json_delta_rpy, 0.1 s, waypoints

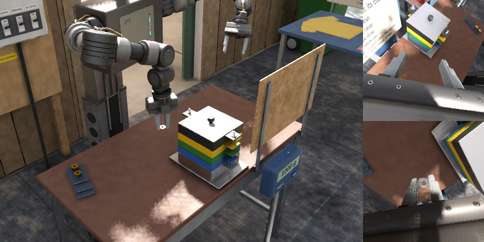R 441 -247 248, 0 0 -100, 58 81 0, 23. L 487 209 399, 20 -67 -71, -96 -28 0, 71. Base. Camera 1163 -1184 1049, -47 69 -55, 82 57 1

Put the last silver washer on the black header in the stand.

{"right": {"position": {"x": 6.1, "y": 41.0, "z": 4.5}, "rotation": {"roll": 0.3, "pitch": 0.0, "yaw": 7.8}, "grip": 0.00}, "left": {"position": {"x": -0.3, "y": 0.4, "z": 0.5}, "rotation": {"roll": 0.1, "pitch": -0.2, "yaw": -0.1}}}
